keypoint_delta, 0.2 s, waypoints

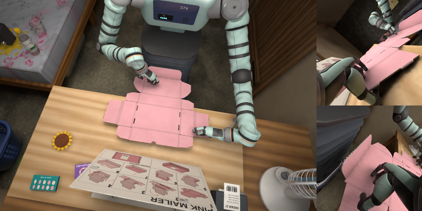R -14 858 498, -20 98 6, 93 21 -31, 34, tips 13 8 92, 13 71 93, 5 37 62. L 228 824 213, -42 91 6, 90 42 -12, 34, tips 13 -7 93, 12 -71 93, 5 -37 62. Base. Camera 1600, 4 92 39, 100 -5 0

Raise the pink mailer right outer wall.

R500500500t500500500i500500500m500500500 L491497502516503496521514496t500500500i500501500m500500500 B500500500
